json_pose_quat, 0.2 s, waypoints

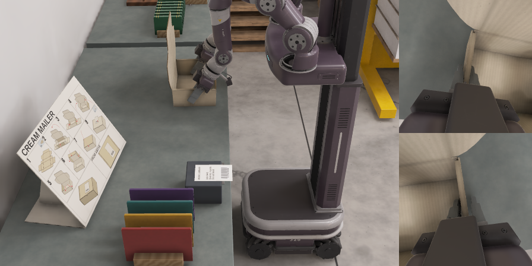R 438 -155 27, 54 -10 -84, 0 -99 12, 27. L 441 93 37, 56 0 -83, 0 -100 0, 13. Base. Camera 357 1808 1103, 3 -81 -58, -100 -1 -3
{"right": {"position": [0.438, -0.155, 0.027], "rotation": [0.056, 0.958, 0.016, 0.280], "gripper": 0.027}, "left": {"position": [0.441, 0.093, 0.037], "rotation": [0.000, 0.957, -0.002, 0.291], "gripper": 0.013}, "base": [0.000, 0.000, 0.000]}

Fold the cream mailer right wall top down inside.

{"right": {"position": [0.438, -0.154, 0.020], "rotation": [0.051, 0.955, 0.012, 0.291]}, "left": {"position": [0.441, 0.095, 0.036], "rotation": [-0.002, 0.957, -0.002, 0.291], "gripper": 0.000}}
